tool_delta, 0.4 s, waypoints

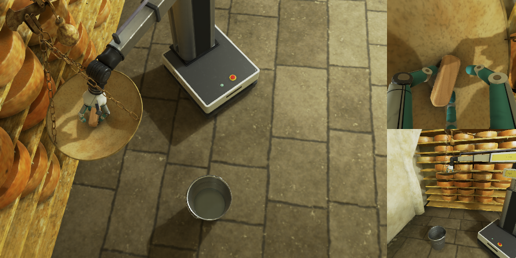R -503 1314 638, -36 88 -31, -92 -28 26, 64, tips 0 -40 146, 35 20 147, -35 20 147. Camera 2384, -5 92 39, 100 5 0

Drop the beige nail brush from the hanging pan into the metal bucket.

R498499502501498499483t500506500i493496499m507496499
